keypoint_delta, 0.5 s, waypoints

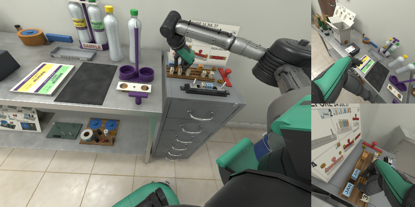R 155 321 526, -7 96 29, 100 7 -1, 6, tips 15 31 124, 16 60 126, 6 44 70, -10 40 61, -21 40 55. L -354 31 177, 57 68 46, 78 -27 -57, 96, tips 15 12 123, 21 -106 124, 4 -106 125, -13 -107 122, -28 -104 102. Base. Head -31 40. Camera 1222, 8 76 64, 99 -10 0

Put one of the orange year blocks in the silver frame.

R500466500506501499493500499t502517495i503484494m500500495r500501496l500501497 L500500500 B500500500 E500500
